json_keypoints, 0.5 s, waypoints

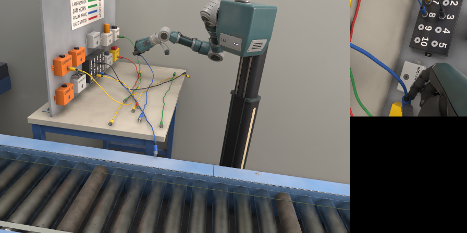R 188 -652 988, -4 -79 -61, 99 6 -14, 1, tips 17 36 106, 18 60 109, 6 45 63, -10 43 56, -22 42 51. Base. Camera 1139 989 1486, -56 -71 -43, -81 58 9
{"arm": {"points": [192.1, -557.1, 1061.9, 177.3, -652.5, 989.9, 198.3, -651.2, 987.0], "thumb": [17.4, 36.5, 106.2], "index": [18.0, 60.2, 108.8], "middle": [6.3, 45.2, 62.6], "ring": [-10.2, 42.9, 56.4], "little": [-22.0, 41.8, 51.2]}, "base": [0.0, 0.0, 0.000]}

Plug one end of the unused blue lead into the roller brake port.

{"arm": {"points": [149.9, -540.0, 1045.0, 109.7, -624.3, 968.9, 128.8, -630.1, 968.0], "thumb": [20.8, 63.4, 85.0], "index": [25.9, 28.1, 80.8], "middle": [6.3, 44.5, 63.1], "ring": [-10.6, 42.2, 55.6], "little": [-21.6, 41.9, 51.2]}, "base": [0.0, -0.2, 0.000]}
